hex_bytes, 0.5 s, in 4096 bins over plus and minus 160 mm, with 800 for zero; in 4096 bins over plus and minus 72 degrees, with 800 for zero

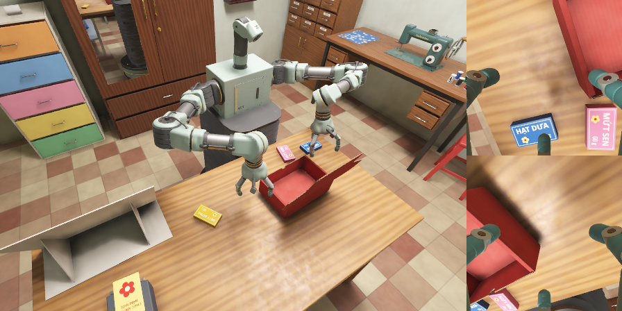R 89 757 583, 11 99 10, -82 3 58, 113, tips 0 -64 147, 56 32 147, -56 32 147. L 393 757 797, 15 97 -18, -74 -1 -67, 113, tips 0 64 146, 56 -32 147, -55 -32 147. Base. Camera 876, 0 71 70, 100 -1 0

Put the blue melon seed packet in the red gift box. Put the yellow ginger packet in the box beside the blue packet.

B4B9D380682B865CAD3518008008008008008008008008005FE58F7F288874F2E034C800800800800800800800800800800800800
